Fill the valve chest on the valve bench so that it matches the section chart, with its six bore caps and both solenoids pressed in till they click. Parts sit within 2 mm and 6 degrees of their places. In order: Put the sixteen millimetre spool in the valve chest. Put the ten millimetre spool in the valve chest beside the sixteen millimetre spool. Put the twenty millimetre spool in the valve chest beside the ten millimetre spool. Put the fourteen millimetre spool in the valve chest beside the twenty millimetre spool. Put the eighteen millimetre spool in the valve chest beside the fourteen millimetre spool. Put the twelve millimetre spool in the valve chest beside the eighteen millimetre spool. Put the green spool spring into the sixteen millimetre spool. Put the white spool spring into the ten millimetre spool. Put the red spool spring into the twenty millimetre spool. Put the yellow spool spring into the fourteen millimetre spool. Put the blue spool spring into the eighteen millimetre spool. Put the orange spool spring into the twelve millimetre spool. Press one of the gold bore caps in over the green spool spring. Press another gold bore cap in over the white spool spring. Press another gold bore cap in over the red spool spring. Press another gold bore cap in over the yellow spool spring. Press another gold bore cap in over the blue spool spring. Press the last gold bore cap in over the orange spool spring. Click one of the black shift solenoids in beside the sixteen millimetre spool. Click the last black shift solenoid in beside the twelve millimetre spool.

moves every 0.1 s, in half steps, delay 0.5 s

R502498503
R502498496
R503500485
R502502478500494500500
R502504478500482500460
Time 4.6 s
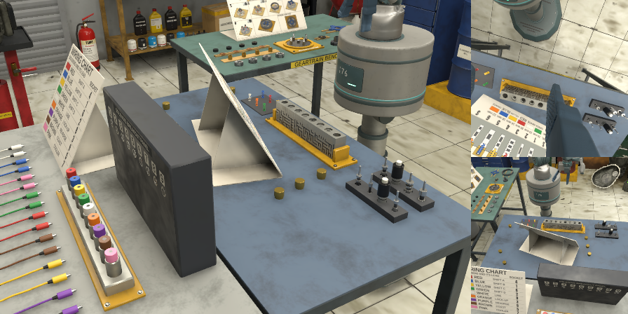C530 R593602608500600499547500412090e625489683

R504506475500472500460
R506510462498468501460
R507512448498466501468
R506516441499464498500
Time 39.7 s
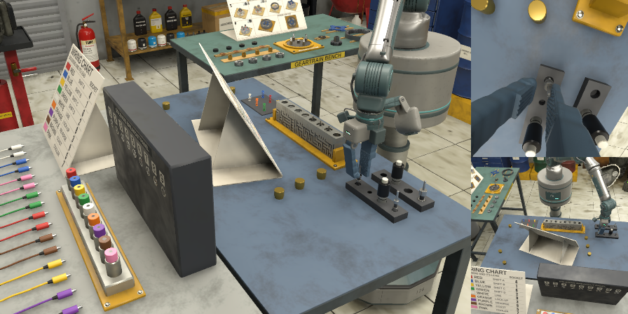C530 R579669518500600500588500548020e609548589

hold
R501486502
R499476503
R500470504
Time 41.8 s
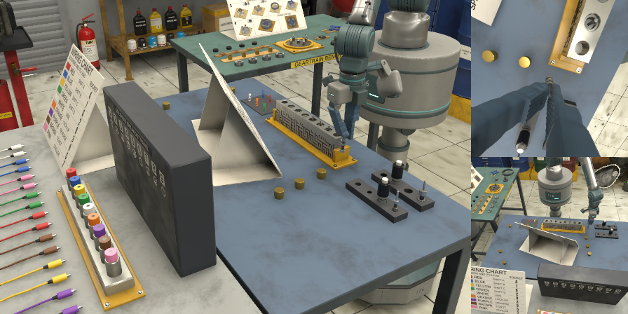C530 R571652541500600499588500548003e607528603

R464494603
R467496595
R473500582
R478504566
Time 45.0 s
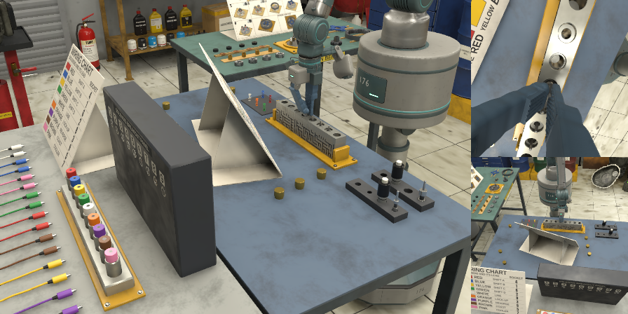C530 R552660591501600502588498548003e592518626

hold
R501496502
R504496502
R505496504
R506496506
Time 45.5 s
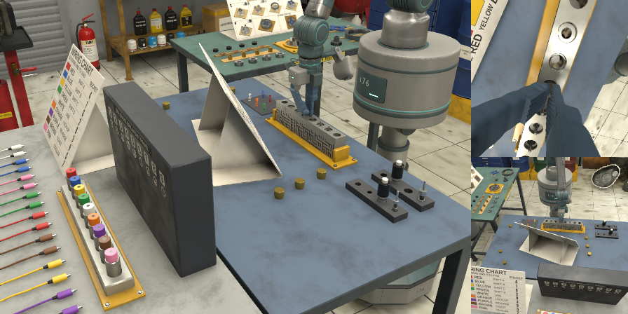C530 R552661591501600501588499548003e591518626

R505494504
R504486502
R503474501
R507472496
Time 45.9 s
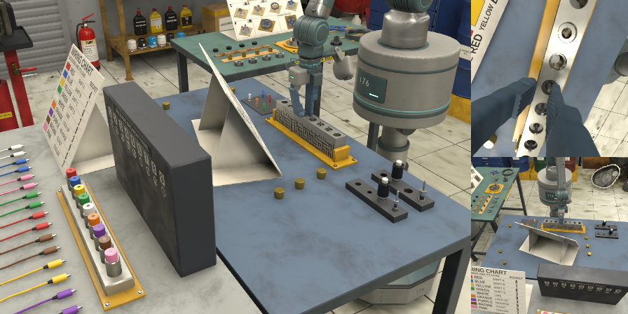C530 R553661591501600501588499548020e592518626

R511478487
R523488468
R538494446
R552498426
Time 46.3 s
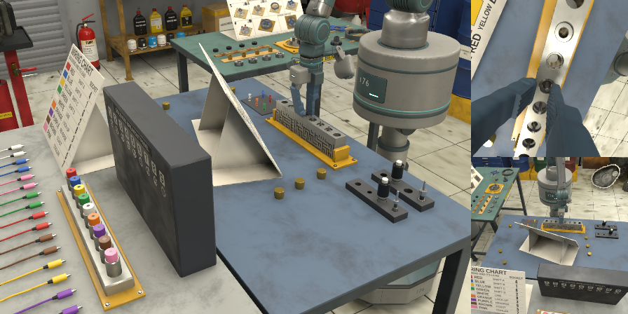C530 R553660591501600501588499548020e592517626

R559498414
R563500409498500501500
R563500409
R563498409
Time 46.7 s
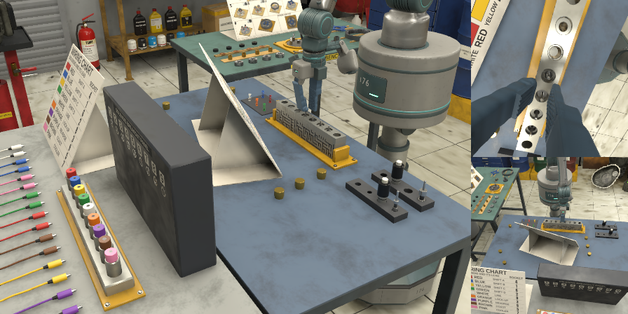C530 R556656588501600501588499548020e596515626

R562498407
R563500409
R563498409
R563498409
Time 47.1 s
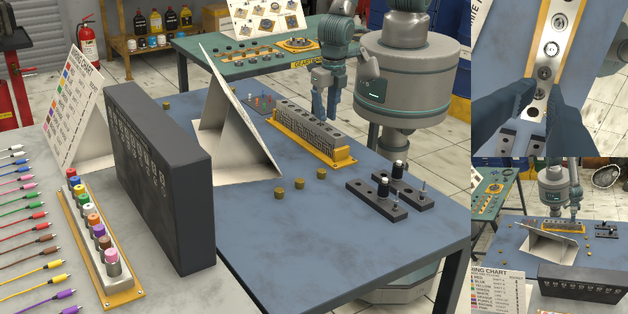C530 R566656573500600502588499547020e603517617

R562498407
R563500409
R563498409
R563498409
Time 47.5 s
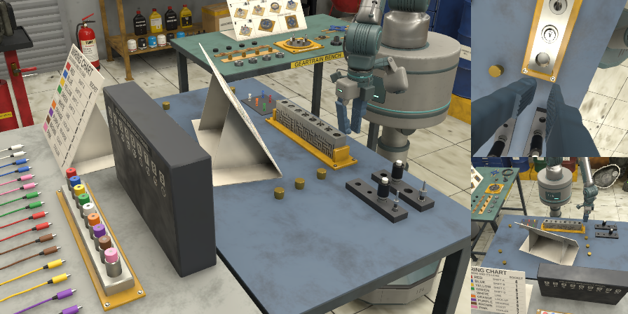C530 R581656550500600501588499547020e611522607

R563498409
R561500413
R557502415496500500500
R547506432
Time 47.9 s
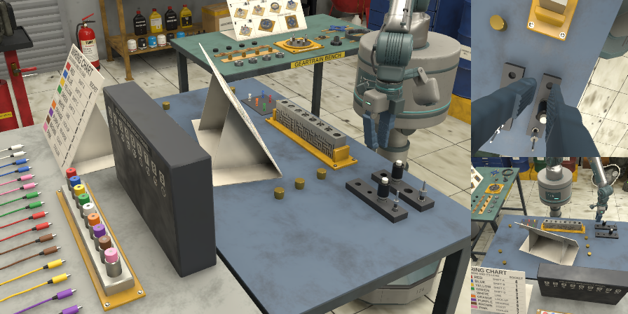C530 R594656530500600501588499547020e618529597

R531512457
R514510480
R504504495
hold
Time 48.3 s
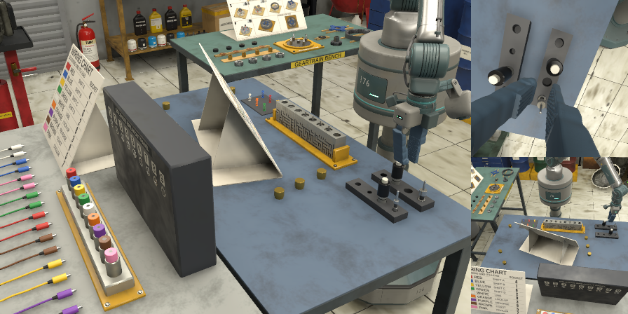C530 R608657510500600501588499547020e625540588

hold
hold
hold
hold
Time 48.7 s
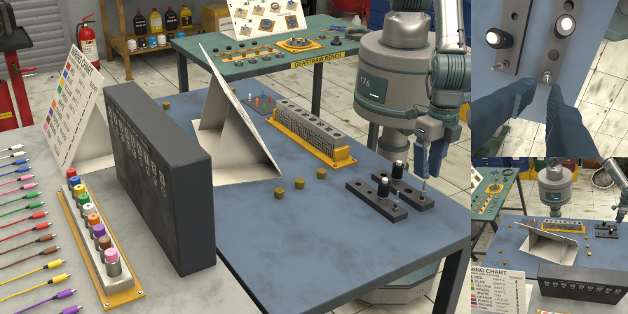C530 R615659500500600500588500547020e629549582

R500496504
hold
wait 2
R500508504
R500520504
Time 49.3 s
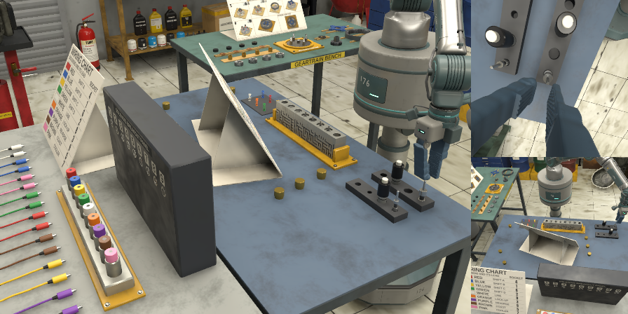C530 R615659499500600500588500547020e629549582

R499534503
R501538502
R499530503
R499514503
R499504503
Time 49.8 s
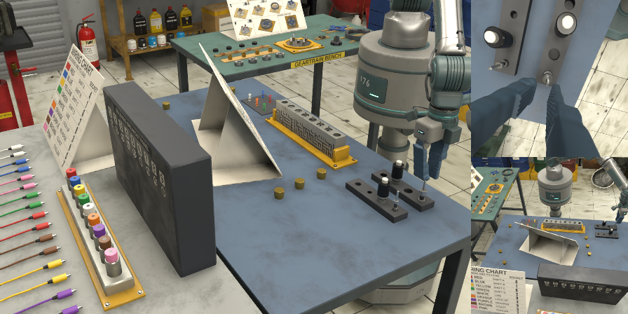C530 R615661500500600500588500547020e629549582

R499502503
hold
hold
R501496502500500500480
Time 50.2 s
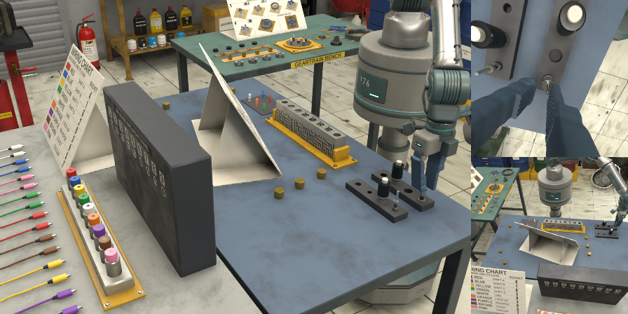C530 R615668499500600500588500547020e629554580

hold
hold
hold
hold
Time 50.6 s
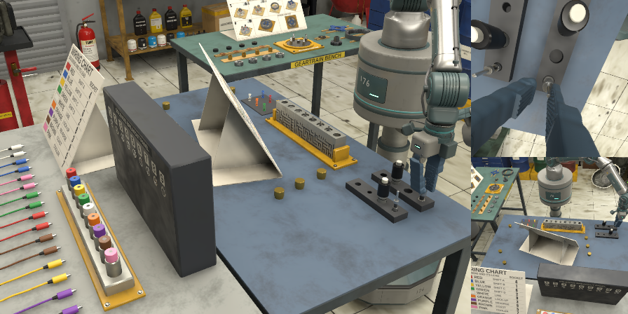C530 R614669499500600500588500547020e629555580

hold
hold
R500486504
R500476504
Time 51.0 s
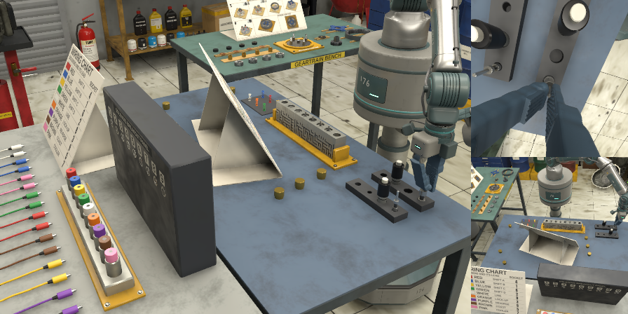C530 R614669499500600500588500547004e629555580

R499468503
R502472503
R502480503
hold
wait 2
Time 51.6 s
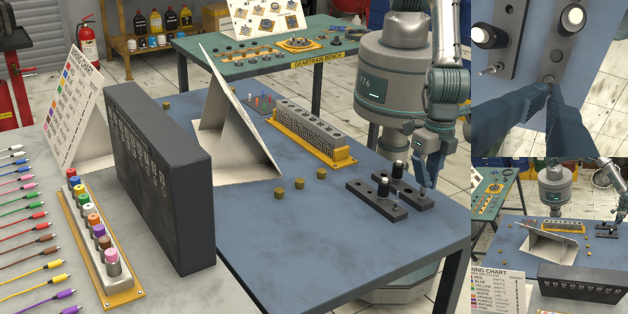C530 R614666499500600500588500547004e629554581

R497484506
R492470514
R480450534
R468436553
R457432570
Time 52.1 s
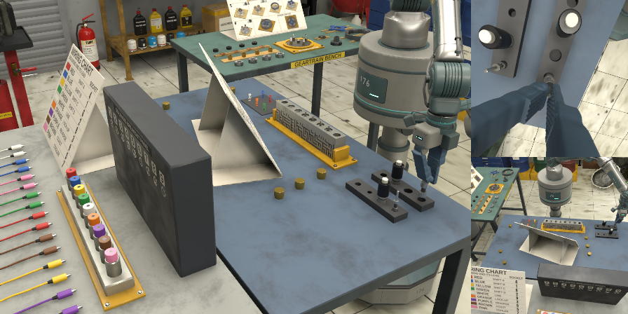C530 R614663499500600500588500547004e629552581

R450440579
R447454585
R445466589503500501500
R442478593
